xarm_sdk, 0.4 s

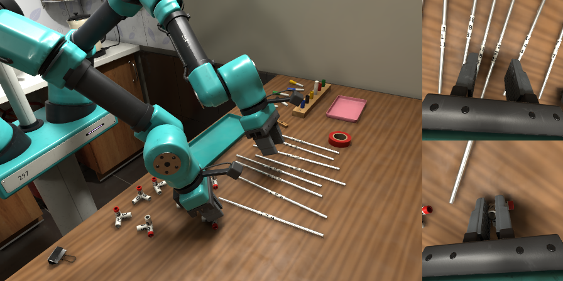R 768 -78 30, 34 22 -91, 55 -84 0, 12. L 831 125 97, 45 -1 -89, -2 -100 0, 40. Camera 1027 -472 533, -44 70 -55, 87 49 -8
right.set_servo_cartesian([767.6, -78.0, 29.7, 180.0, -24.0, 33.3])
right.set_gripper_position(105)
left.set_servo_cartesian([830.7, 125.2, 96.7, 180.0, -26.9, -0.9])
left.set_gripper_position(364)

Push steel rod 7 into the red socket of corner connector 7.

right.set_servo_cartesian([762.3, -87.6, 77.1, 184.8, -24.0, 31.0])
right.set_gripper_position(0)
left.set_servo_cartesian([836.6, 82.7, 85.9, 180.0, -26.9, -0.9])
